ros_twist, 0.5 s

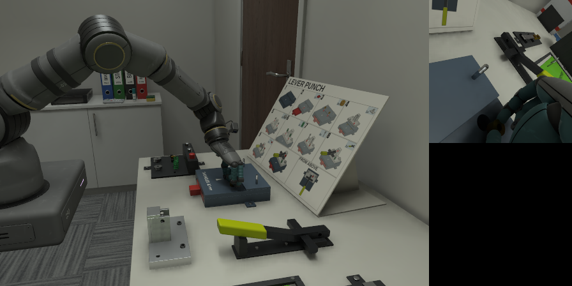R 549 30 34, 1 -5 -100, 25 -97 5, 5, tips 15 26 90, 15 50 92, 5 37 58. Base. Camera 365 -678 385, 18 93 -31, 98 -20 -1

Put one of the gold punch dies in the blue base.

twist: {linear: {x: 0.018, y: 0.007, z: 0.002}, angular: {x: -0.09, y: 0.34, z: 0.00}}
gripper: {position: 0.002}
thumb: {thumb_x: 0.000, thumb_y: 0.000, thumb_z: 0.000}
index: {index_x: 0.000, index_y: 0.000, index_z: 0.000}
middle: {middle_x: 0.000, middle_y: 0.000, middle_z: 0.000}
cmd_vel: {linear: {x: 0.000, y: 0.000}, angular: {z: 0.000}}
